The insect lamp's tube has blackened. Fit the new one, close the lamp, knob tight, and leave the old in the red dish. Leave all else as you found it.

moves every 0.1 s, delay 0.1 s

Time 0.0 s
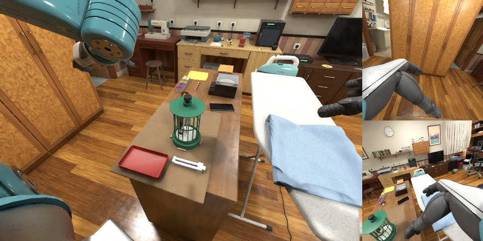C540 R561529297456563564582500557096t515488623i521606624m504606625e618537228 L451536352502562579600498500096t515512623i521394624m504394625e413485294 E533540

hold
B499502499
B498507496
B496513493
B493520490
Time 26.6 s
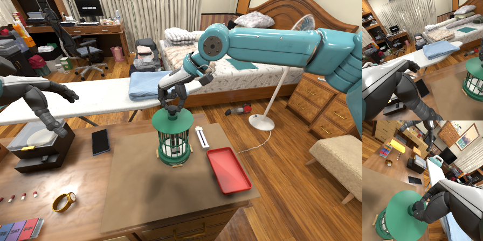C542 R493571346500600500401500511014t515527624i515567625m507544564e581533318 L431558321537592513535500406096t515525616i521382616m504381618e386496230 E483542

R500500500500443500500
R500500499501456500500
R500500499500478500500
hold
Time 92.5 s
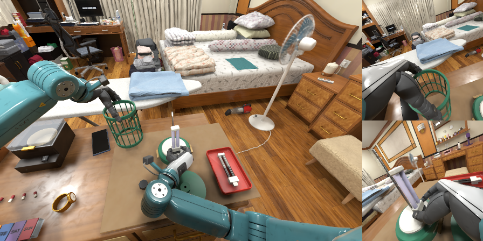C542 R496616338473543586595499530018t516524624i515568625m506545563e551613270 L443580358537592513534500406096t516517621i521392623m504394626e397555268 E483542

Rt500499500i500501500 L516458496
Rt500498500i500502500 L519451496
R500500499t500493500i500507500m500499503 L519450496
R501498497t500488500i500513500m500499507 L519449496
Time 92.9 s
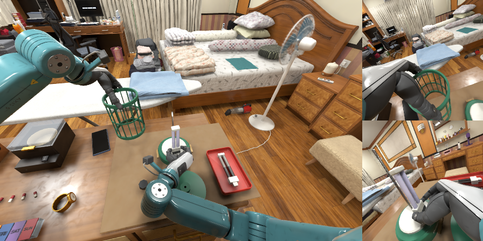C542 R496616338473543586595499530021t516521624i515570625m506545563e551613270 L450562356536592513534500406096t515517621i521393623m504394626e401545273 E483542

R502495493t499492500i500509500m500498507 L519450495500500501500e518473511
R505491486m500499507 L518450495e519470510
R506489481501498498500m500500505e507505486 L520452495e520469508
R506488481505492494500t500501500e517505485 L524457495
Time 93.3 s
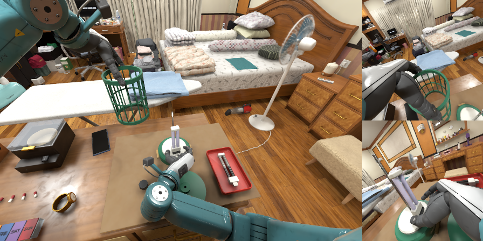C542 R497613334473543586595499530034t515512624i515580625m506543571e553614267 L457540354535593513534500406096t515517621i521393623m504394626e408532277 E483542

R507489484509485488500m500501502e532501496 L531467493
R508491489513478482500e550494513 L539481491
R507492493516473478500e560486522 L545492490
R506493494518470477500e563479523 L549498489
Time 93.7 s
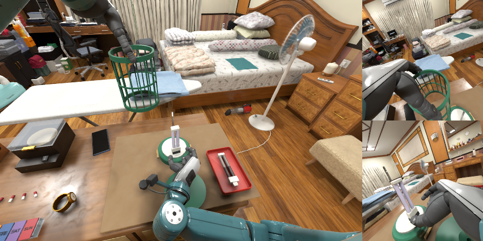C542 R499609328460537584583475551034t515513624i515580625m506544574e571612270 L472529351535593513534500406096t515517621i521393623m504394626e419524280 E483542

R506493493519469476500e563472523 L547503489
R506493494518469476500 L539513491
R506493495518469476500 L527526494
R505492495518468476500 L513539497t500487503
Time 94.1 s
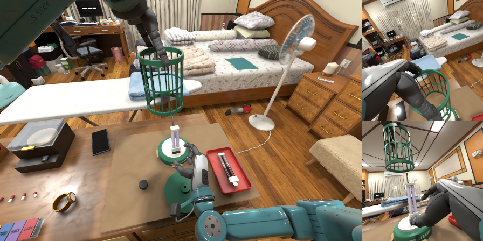C542 R501606324437535570539437567034t515513624i515580625m506544574e596598279 L489532347535593513534501406096t515517621i521393623m504394626e427525282 E483542

R505491495518468476500 L504548499500500500500
R505491495518469476500 L500552500
R504491495518469476500 L499553500
R503490495518468476500 L500553500e492534499
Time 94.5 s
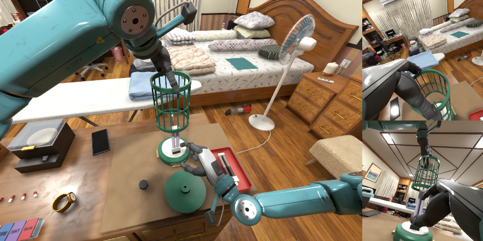C542 R503602321424544548484416552034t515513624i515580625m506544574e613576285 L492552346535593514534501406096t515517621i521393623m504394626e423537283 E483542

R503490495518469477500 L500549500e494532498
R503494494516472478500 L500541500e495526497
R502497493515475478500 L500533499
R501502492513479479500 L499524500
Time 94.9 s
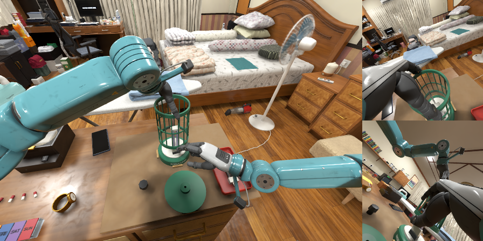C542 R504600317425560528441420515034t515513624i515580625m506544574e618561287 L492572346535593514534501406096t515517621i521393623m504394626e421549282 E483542

R501507491511484481500 L499517500
R500509489510486482500 L500512500
R499510487511486482500 L500510500
R498512486511486481500 L500507500
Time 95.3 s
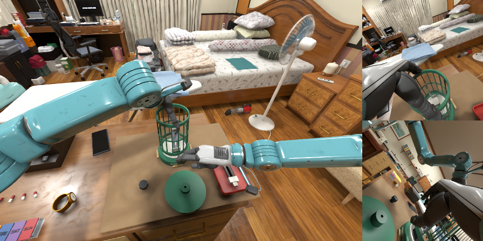C542 R505604313439575524421440486034t515513624i515580625m506544574e616552293 L492579346535593513534501406096t515517621i521393623m504394626e420552281 E483542

R499514485511486480500 L500505500
R500516483512485478500 L500503500
R500520480515482474500 L500502500
R500520481515482474500
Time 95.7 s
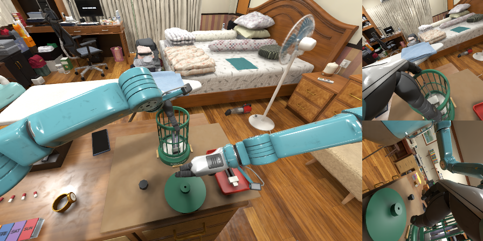C542 R505610307458586527413470460034t515513624i515580625m506544574e604536306 L492581346535593513534501406096t515517621i521393623m504394626e420553281 E483542

R500515486512486479500
R501509490507492487500
R501505495503497494500
hold
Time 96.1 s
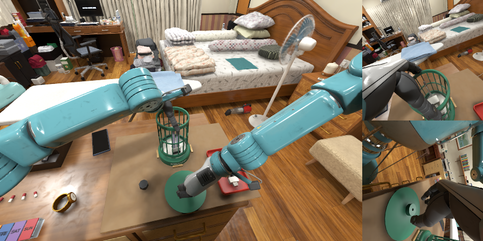C542 R506616302476590535418500443034t515513624i515580625m506544574e591527313 L492581346535593513534501406096t515517621i521393623m504394626e420553281 E483542

hold
hold
hold
L500501500
L499502499
